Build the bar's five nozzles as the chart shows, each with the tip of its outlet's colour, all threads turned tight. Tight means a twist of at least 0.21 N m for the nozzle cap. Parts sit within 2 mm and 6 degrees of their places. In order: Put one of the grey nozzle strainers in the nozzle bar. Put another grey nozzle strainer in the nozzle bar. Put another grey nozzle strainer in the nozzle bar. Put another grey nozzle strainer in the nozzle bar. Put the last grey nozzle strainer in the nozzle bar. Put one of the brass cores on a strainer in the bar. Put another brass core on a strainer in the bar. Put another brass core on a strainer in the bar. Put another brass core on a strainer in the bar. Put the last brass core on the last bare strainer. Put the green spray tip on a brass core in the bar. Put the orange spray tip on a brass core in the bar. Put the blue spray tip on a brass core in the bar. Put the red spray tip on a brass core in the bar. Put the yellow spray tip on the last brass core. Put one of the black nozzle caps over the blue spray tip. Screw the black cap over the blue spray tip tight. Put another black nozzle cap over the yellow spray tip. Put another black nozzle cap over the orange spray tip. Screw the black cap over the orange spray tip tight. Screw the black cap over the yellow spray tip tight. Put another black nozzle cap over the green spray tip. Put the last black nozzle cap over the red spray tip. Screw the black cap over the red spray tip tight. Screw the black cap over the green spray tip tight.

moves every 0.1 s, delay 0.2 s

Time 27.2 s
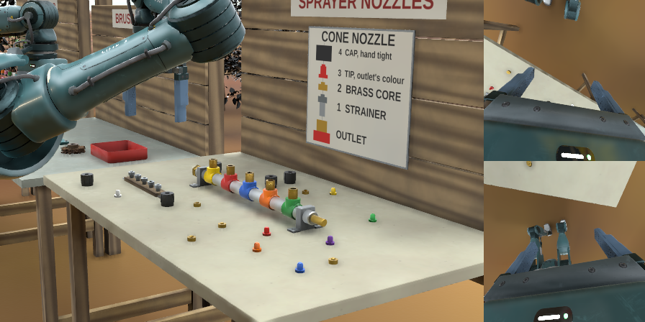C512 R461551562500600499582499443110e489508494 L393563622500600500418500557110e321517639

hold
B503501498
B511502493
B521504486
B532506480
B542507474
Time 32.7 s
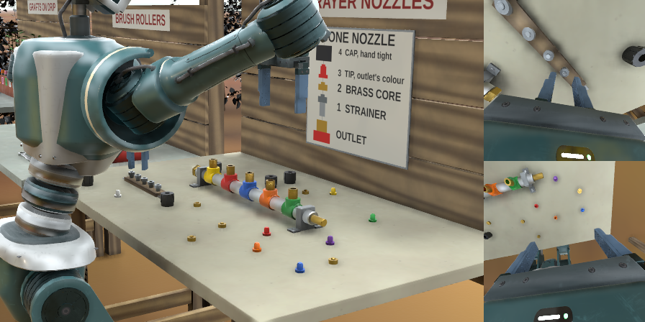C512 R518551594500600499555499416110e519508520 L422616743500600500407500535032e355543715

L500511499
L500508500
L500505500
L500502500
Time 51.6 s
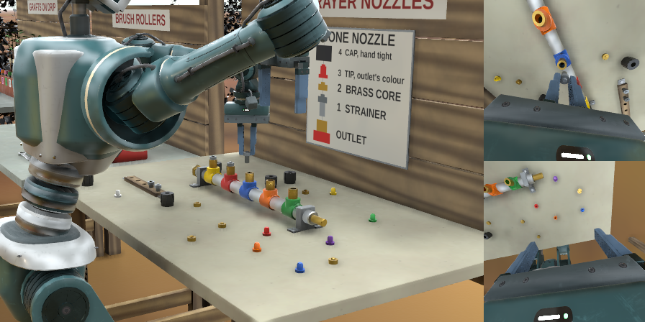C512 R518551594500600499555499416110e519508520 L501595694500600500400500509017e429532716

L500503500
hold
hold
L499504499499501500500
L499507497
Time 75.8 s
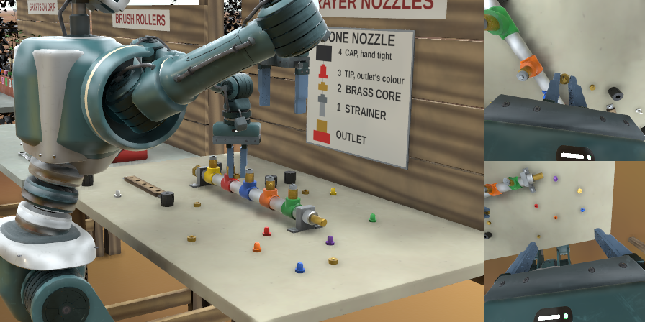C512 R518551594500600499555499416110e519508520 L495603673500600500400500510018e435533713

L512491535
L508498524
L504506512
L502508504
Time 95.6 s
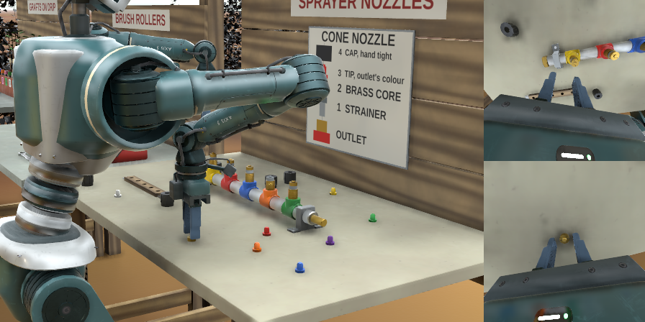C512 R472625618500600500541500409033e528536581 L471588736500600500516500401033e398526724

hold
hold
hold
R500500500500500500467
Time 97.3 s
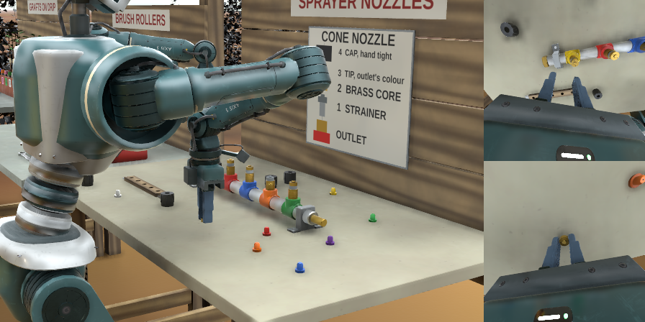C512 R480617628500600500542500409018e528531579 L471588736500600500516500401033e398526724

R533481537
R533481537
R532481537
R532482537e491498519
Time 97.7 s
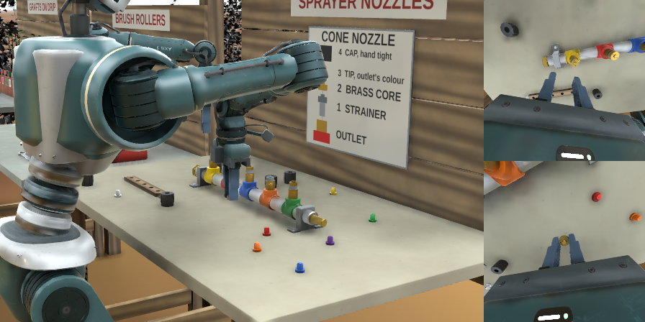C512 R494609644500600500541500409018e527529582 L471588736500600500516500401033e398526724

R531483535e489498522
R530482534
R527486530
R522493523
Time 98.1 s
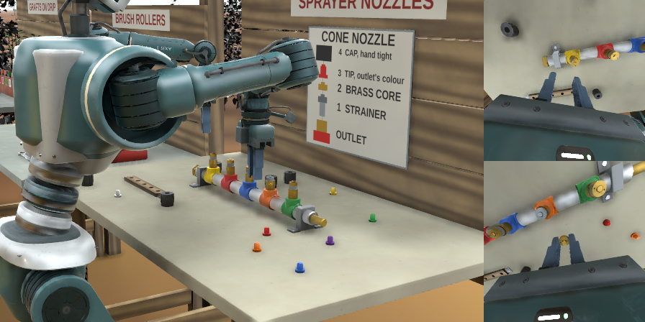C512 R507601660500600499542500409018e523529589 L471588736500600500516500401033e398526724

R513501514
R505507506
R501507501
hold
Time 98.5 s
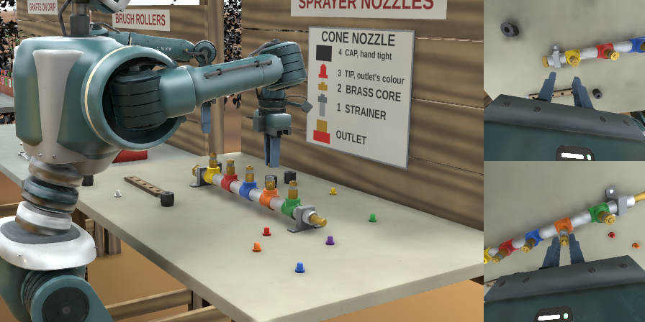C512 R516597671500600500542500409018e518531597 L471588736500600500516500401033e398526724

hold
hold
R498504499
R496508498
R497509499
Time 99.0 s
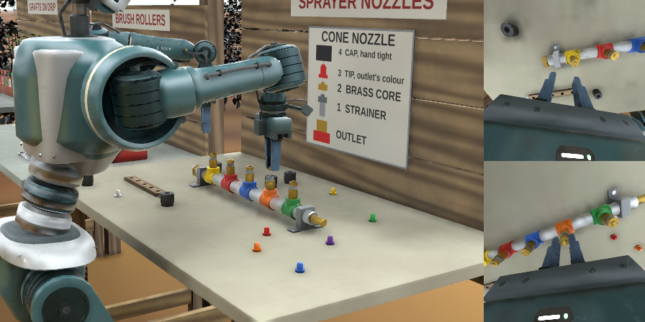C512 R517599671500600500542500409018e518532597 L471588736500600500516500401033e398526724

R499507500
R500506500
R500505500
R500503500
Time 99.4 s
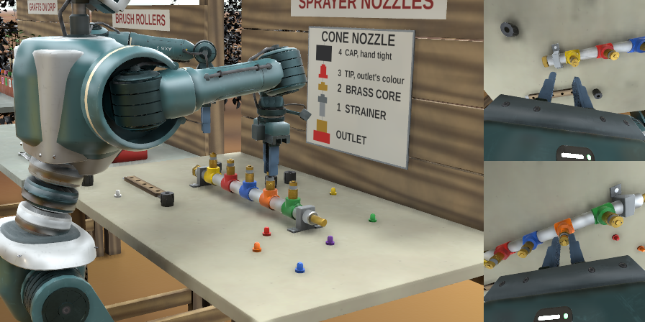C512 R515602671500600500542500409018e518533597 L471588736500600500516500401033e398526724

hold
hold
R500501500500500500515
R500500500
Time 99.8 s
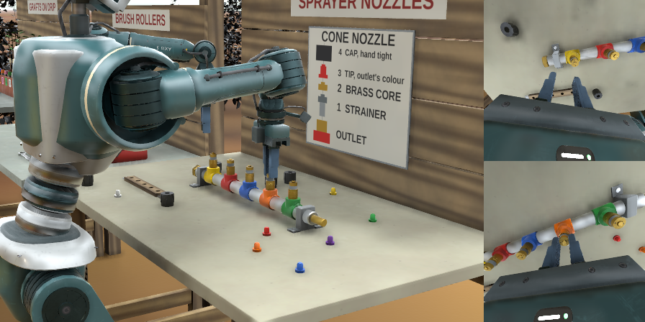C512 R515604671500600500542500409018e518534597 L471588736500600500516500401033e398526724

hold
R500498500
R500491500500501500500
R504485499500504501500
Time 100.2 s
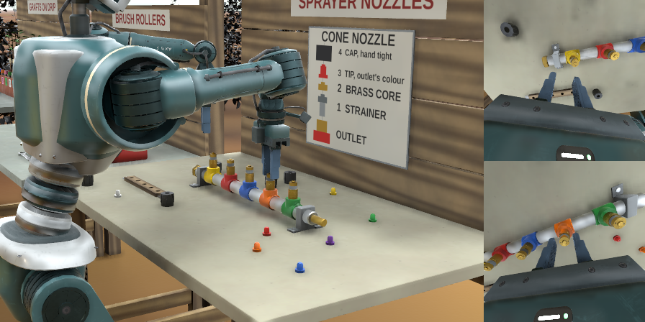C512 R515604671500600500542500409033e518534597 L471588736500600500516500401033e398526724

R519490494499519505500
R534501489498536510500
R544510486499546512500
R546514487501549512500
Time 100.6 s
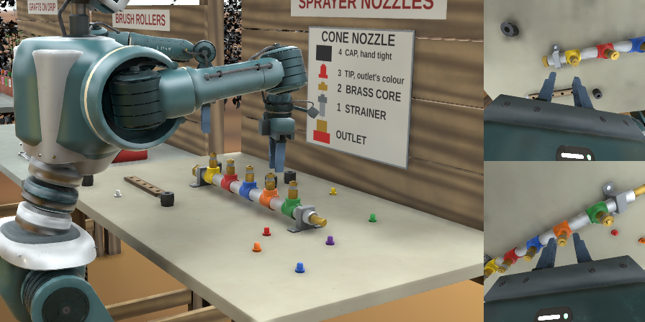C512 R521599669495600499523500403033e519532596 L471588736500600500516500401033e398526724

R547515488504549512500
R549514488506550511500
R551514489508550510500
R551514490509549508500e510512475
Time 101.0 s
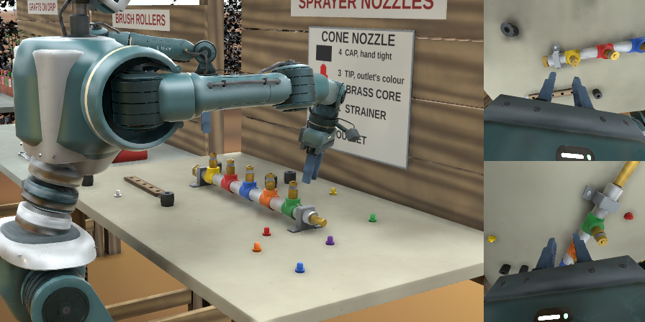C512 R541605664480597512451500413033e523540590 L471588736500600500516500401033e398526724

R552513490511549506500e511508473
R551512490512547504500
R545513491510541502500
R535513493508532501500
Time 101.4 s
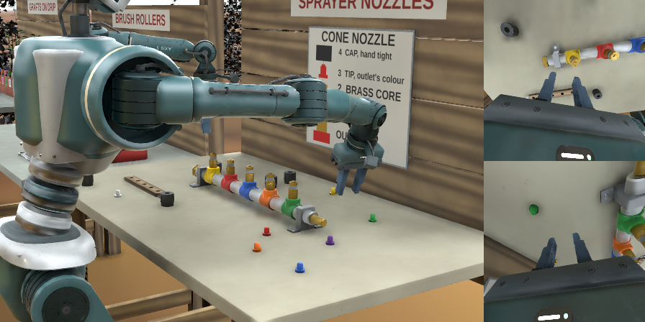C512 R563611660487591539405500469033e528546580 L471588736500600500516500401033e398525724

R521512496505520500500
R509512498502508499500
R502508500
hold
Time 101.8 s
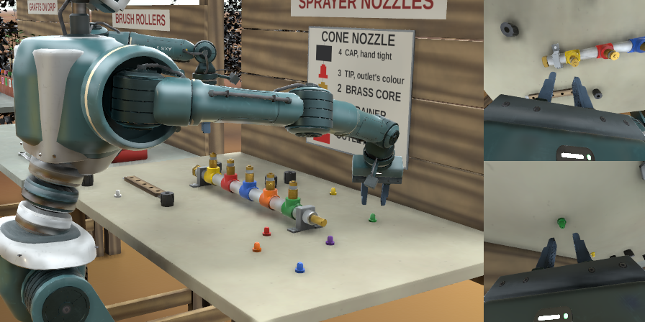C512 R576617658504587550400499509033e530549573 L471588736500600500516500401033e398525724

R500500500500500500500
hold
R499501500
R498505501
R498510501
R498512500
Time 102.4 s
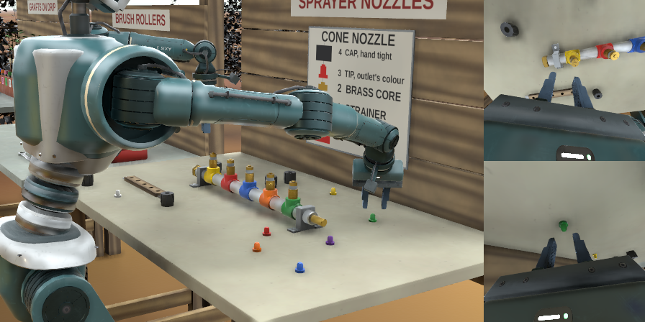C512 R576618658505587550400500510033e530550573 L471588736500600500516500401033e398525724

R499512500
R500509500
R500505500
hold
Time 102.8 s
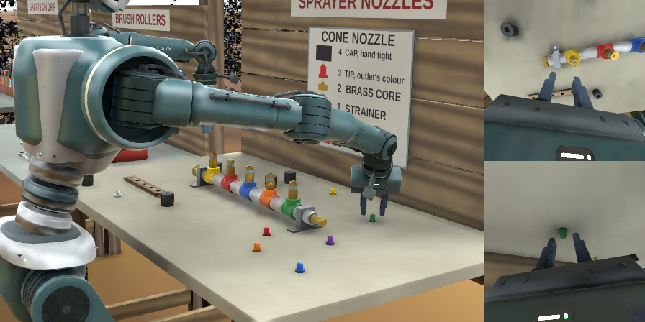C512 R576623658505587550400500510033e530553574 L471588736500600500516500401033e398525724

R500501500
hold
hold
R500500500500500500467
hold
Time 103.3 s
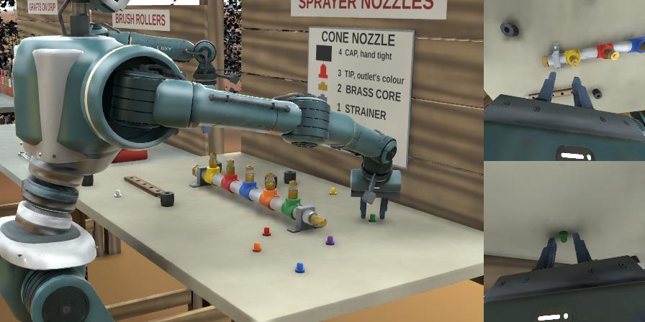C512 R576624658505587550400500510033e529554575 L471588736500600500516500401033e398525724

hold
hold
hold
hold
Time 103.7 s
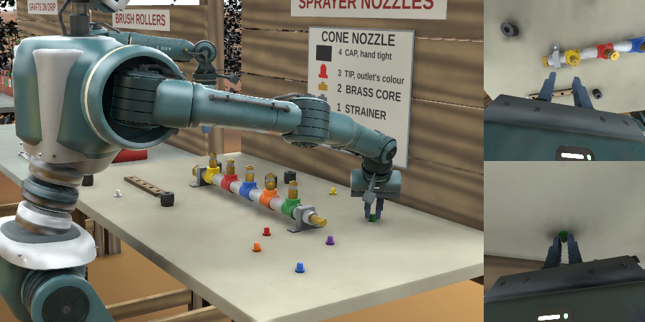C512 R576624658505587550400500510012e529554575 L471588736500600500516500401033e398525724

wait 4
R500498500
R498491500
R494483499
R481477496
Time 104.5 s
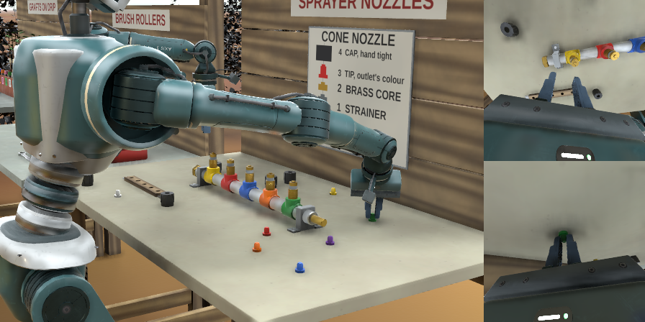C512 R576624658505587550400500510011e529554574 L471588736500600500516500401033e398525724

R466473493
R456471491
R453471490
R452472490e499464476
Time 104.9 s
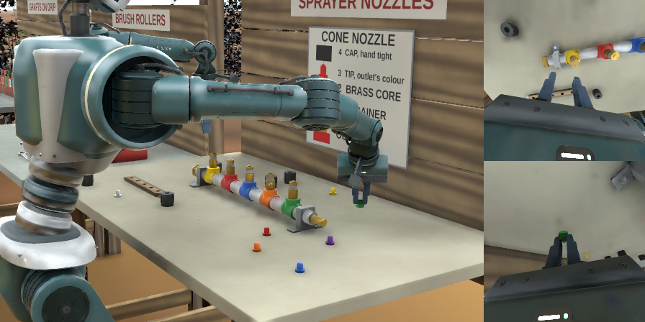C512 R565613656505587550401500510011e532544565 L471588736500600500516500401033e398525724

R452472490
R453472491
R455473491
R459477492
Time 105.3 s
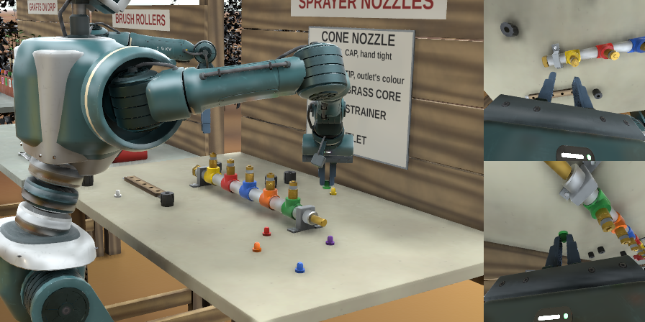C512 R545601651505587550401500510010e533529554 L471588736500600500516500401033e398526724

R467483493
R480495497
R491506499
hold
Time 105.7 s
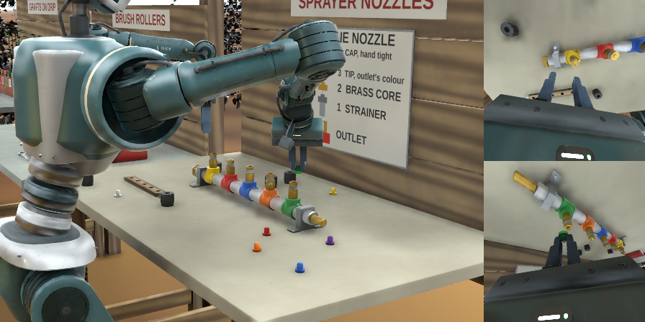C512 R529592647505587550401500510010e531520549 L471588736500600500516500401033e398526724

R499503500
hold
hold
R501501508
R501503514501500500500
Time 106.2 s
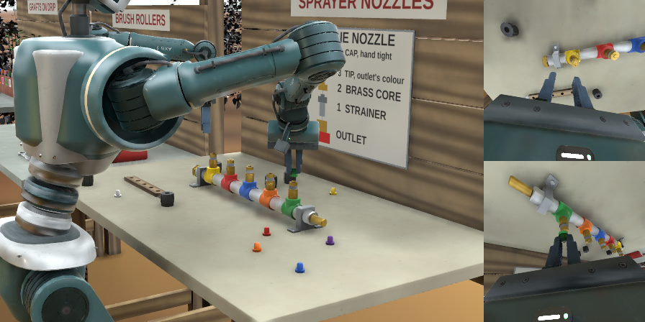C512 R528594647505587549401500510010e531520550 L471588736500600500516500401033e398526724

R500504513e500499514
R500505508e500499509
R501504503
R501506501
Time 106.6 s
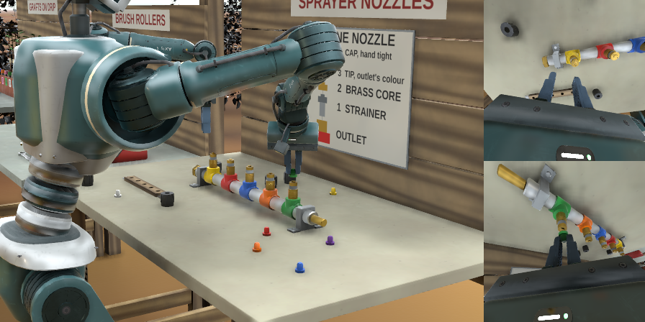C512 R528596651505587550400500510010e531520554 L471588736500600500516500401033e398526724

R500506500
R499506500
R500504500
hold
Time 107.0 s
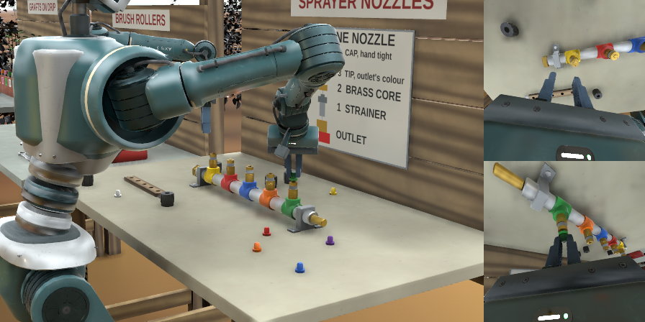C512 R528598652505586550401500510010e531521555 L471588736500600500516500401033e398526724

hold
hold
R500500500500500500518
hold
hold
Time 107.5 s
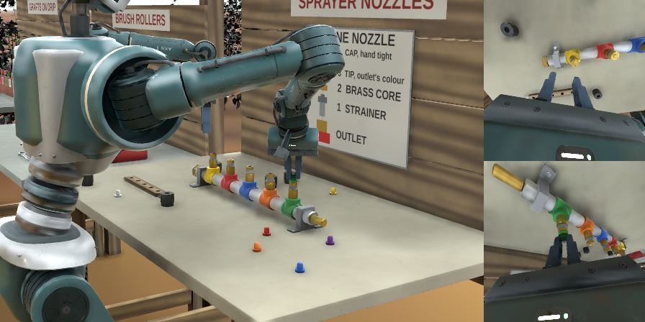C512 R528599652505586550401500510010e531522556 L471588736500600500516500401033e398526724

hold
hold
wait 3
R500495499
R500487499
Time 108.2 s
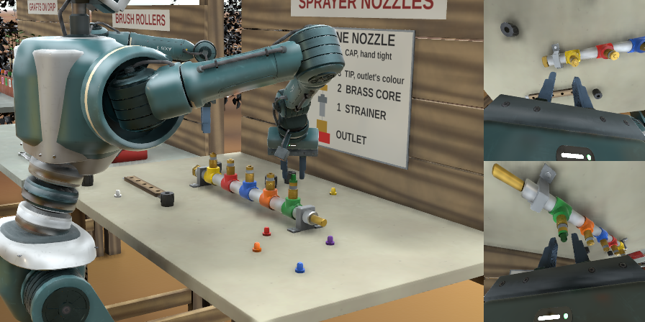C512 R528599652505586550401500510028e531522556 L471588736500600500516500401033e398526724

R495488490497500500500
R487500473491500501500
R481512458487500502500
R479520452485500502500e497492487
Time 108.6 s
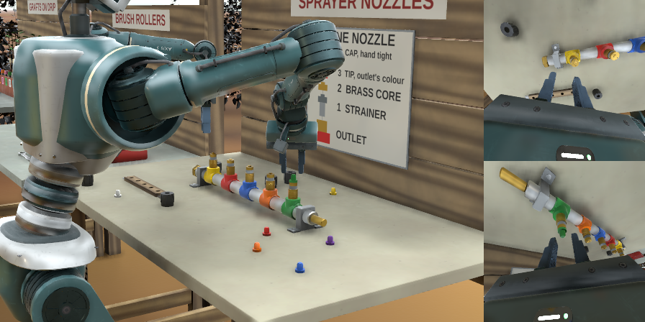C512 R526595648505588547401500510028e531520554 L471588736500600500516500401033e398526724

R478524451485500502500
R477524450484500502500e500503488
R477524450484500502500e503512485
R478524451485500502500e503517486
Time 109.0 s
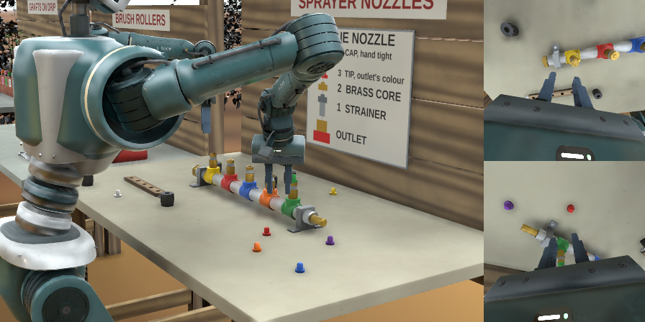C512 R518604628503596527401500510028e530517548 L471588736500600500516500401033e398526724

R480522456486500502500e503519488
R483520463488500502500e503521489
R488518475492500501500e503520493
R494516487496500500500
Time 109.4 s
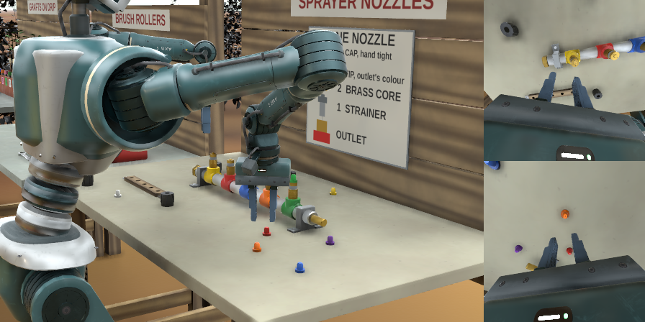C512 R509613607500600506400500510028e531524542 L471588736500600500516500401033e398526724

R498511496498500500500
hold
hold
hold
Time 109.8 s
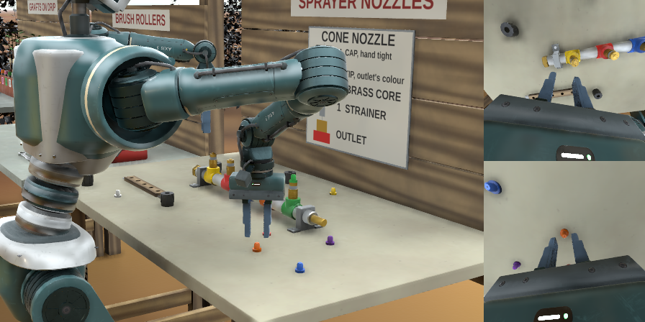C512 R507619602500600500401500510028e532530540 L471588736500600500516500401033e398526724

R500505499
R500510499
R499512499
R499512499
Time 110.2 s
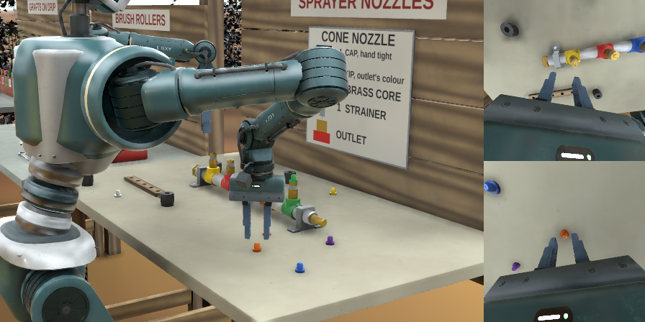C512 R507621602500600500401500510028e532530541 L471588736500600500516500401033e398526724

R500508500
R500505500e501507497
hold
R501501500
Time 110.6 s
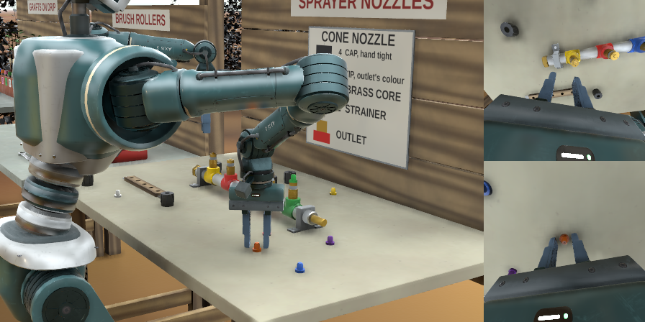C512 R506625602500600500400500510028e533533542 L471588736500600500516500401033e398526724

hold
hold
R500500500500500500472
hold
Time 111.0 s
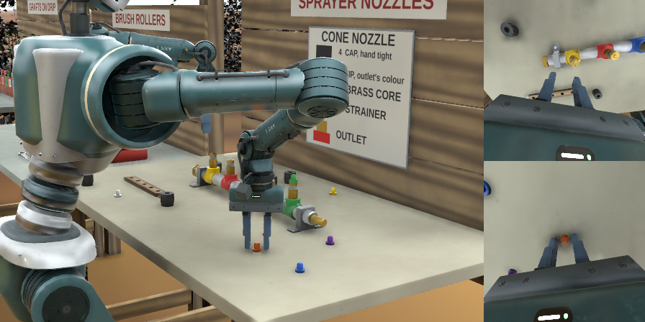C512 R507625602500600500400500510028e533535541 L471588736500600500516500401033e398525724

hold
hold
hold
hold
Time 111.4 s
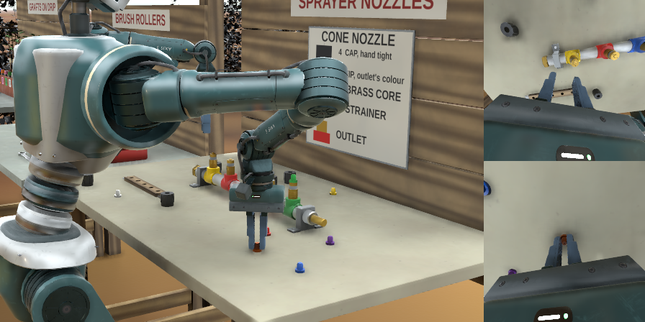C512 R507625602500600500401500510011e533535541 L471588736500600500516500401033e398525724

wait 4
R500498500
R500492501
R500486505
R502482519
R505480534
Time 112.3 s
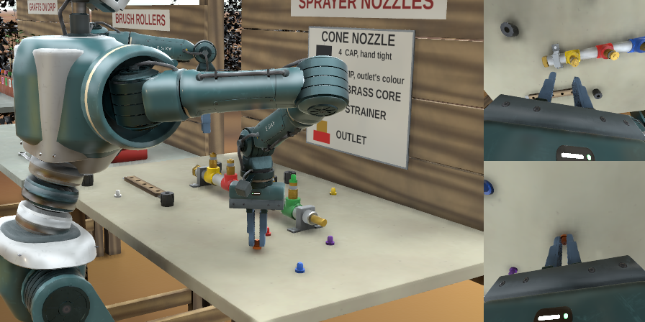C512 R507623602500600500401500510011e533534541 L471588736500600500516500401033e398525724

R507479543
R507479546
R507479547
R507479547
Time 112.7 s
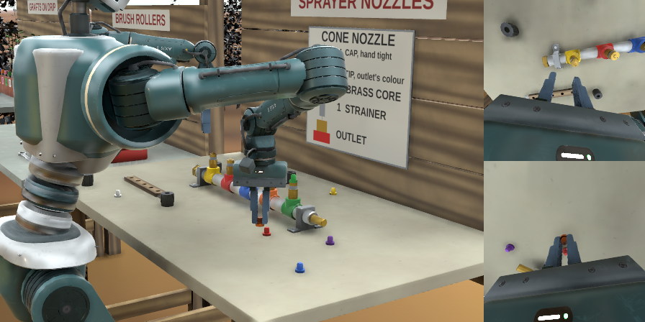C512 R509614617500600500401500510011e533530551 L471588736500600500516500401033e398525724

R507479548e493491538
R507480548501500500500
R507480547
R507480546
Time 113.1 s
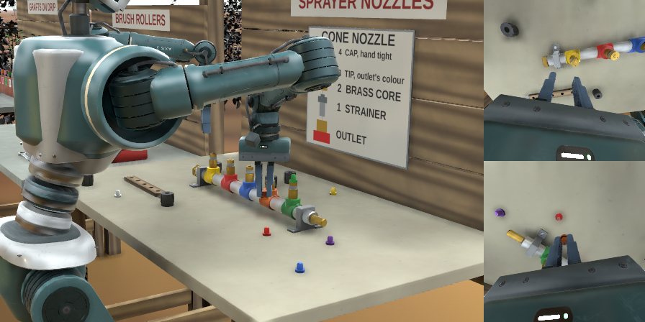C512 R511605638500600500400500510011e531527567 L471588736500600500516500401033e398525724

R507480546
R506482544
R506486537
R505492530500500500500
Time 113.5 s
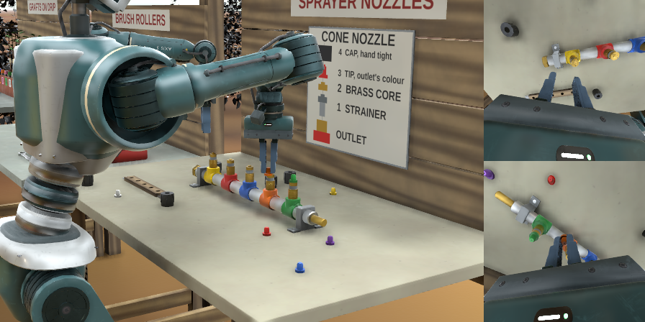C512 R514597658500600500400500510011e525526583 L471588736500600500516500401033e398526724

R504500518
R501507507
R501507501
hold
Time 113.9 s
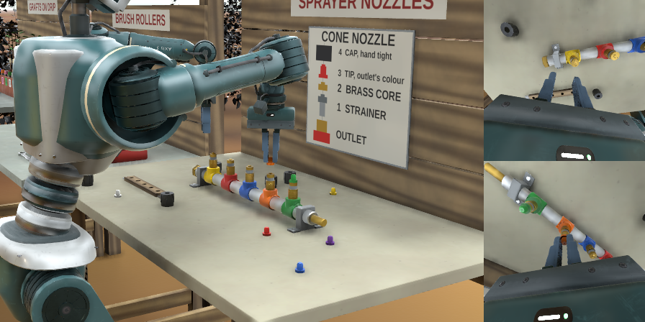C512 R515594669500600500400500510011e519528595 L471588736500600500516500401033e398526724

hold
hold
R500504503
R500508505
R500508504
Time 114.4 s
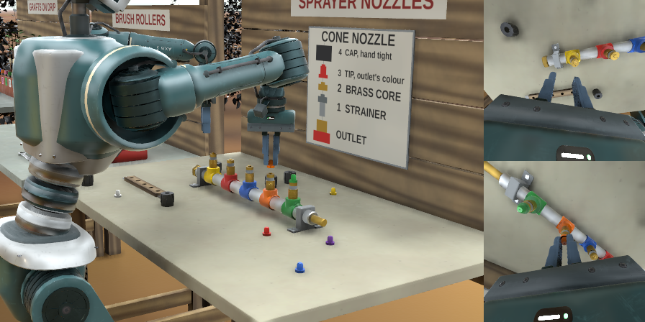C512 R515596669500600500400500510011e519529595 L471588736500600500516500401033e398526724

R500506501
R500506499
R500506499
R500504500
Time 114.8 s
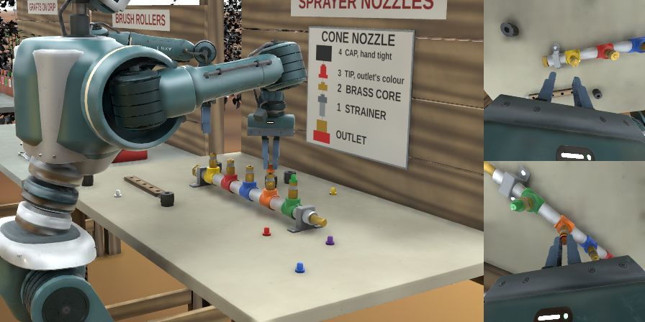C512 R515599670500600500400500510011e518530597 L471588736500600500516500401033e398526724

hold
hold
R500500500500500500517
hold
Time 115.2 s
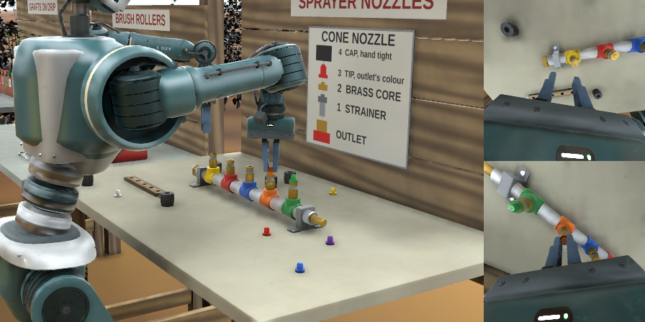C512 R515600670500600500400500510011e519531597 L471588736500600500516500401033e398526724

hold
hold
hold
hold
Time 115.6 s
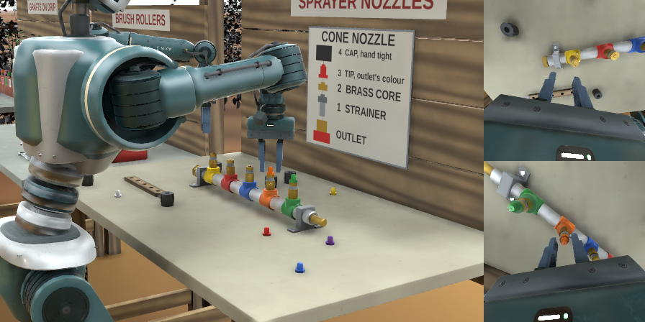C512 R515600670500600500400500510028e519531597 L471588736500600500516500401033e398526724

R500495500
R500488500
R501481494
R502476482501500500500
R503481469502500500500
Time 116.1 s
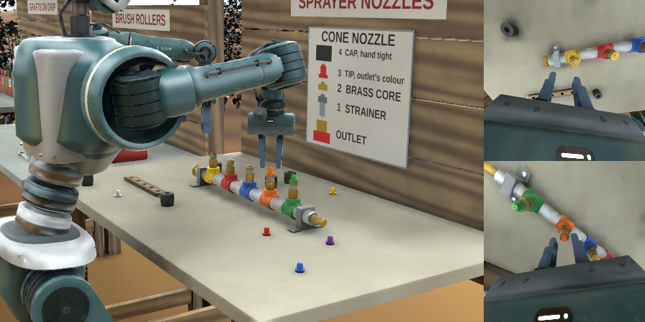C512 R515598670500600500400500510028e518530597 L471588736500600500516500401033e398526724

R504496458502500500500
R506508451502500500500e519494451
R506512449502500500500e516496448
R505511449503500500500e512498448
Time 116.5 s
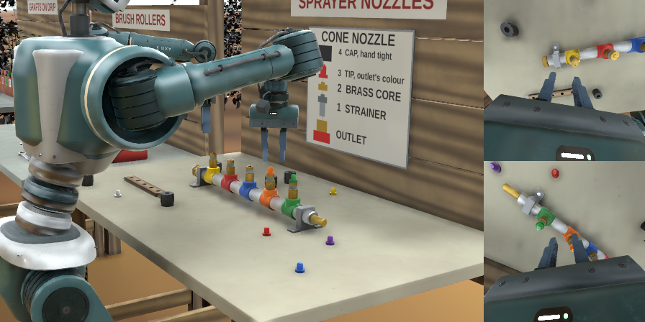C512 R517592655500600503400500510028e525524583 L471588736500600500516500401033e398526724

R505511449e509502447
R506511449502500500500e505504448
R506512449502500499500
R505511449502500499500
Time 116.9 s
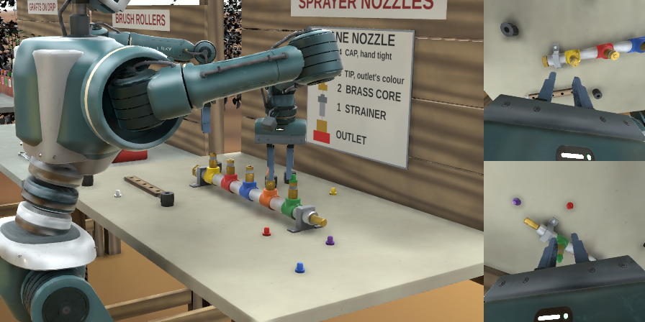C512 R520597633500600507400500510028e531523560 L471588736500600500516500401033e398526724

R505511449502500500500
R506511450502500500500
R506512449502500500500
R506512449502500500500
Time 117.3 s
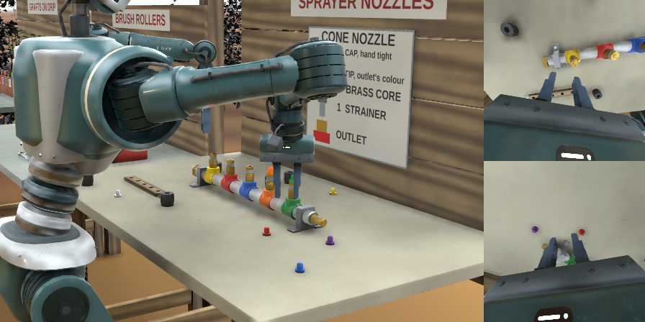C512 R523602611501599511400500510028e531527536 L471588736500600500516500401033e398526724

R505512448502500500500
R505512449
R505513451501500500500
R505517459502500499500
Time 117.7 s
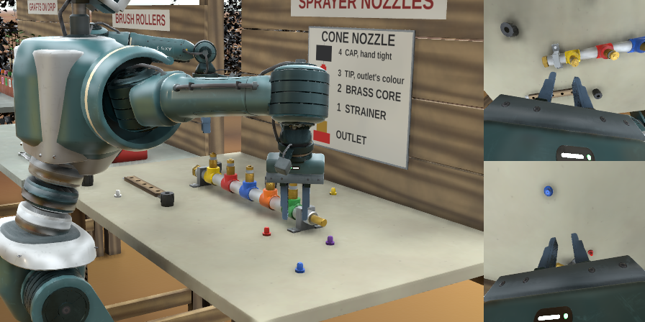C512 R525607589501599515400500510028e522534511 L471588736500600500516500401033e398526724

R503522472
R501523486
R501518495
R501511499
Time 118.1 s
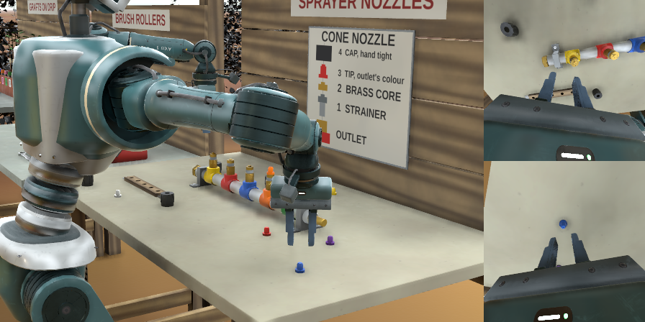C512 R527615574502598518400500510028e509541494 L471588736500600500516500401033e398526724

hold
R500501500
hold
hold
